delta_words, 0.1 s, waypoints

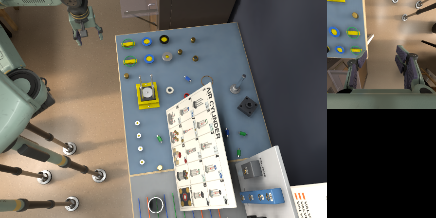R -275 922 620, -1 100 0, -98 -1 -19, 73. Base. Camera 1938, 2 95 33, 100 -2 0

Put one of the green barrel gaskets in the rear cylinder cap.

R right 50 down 40 ccw 22 close 1
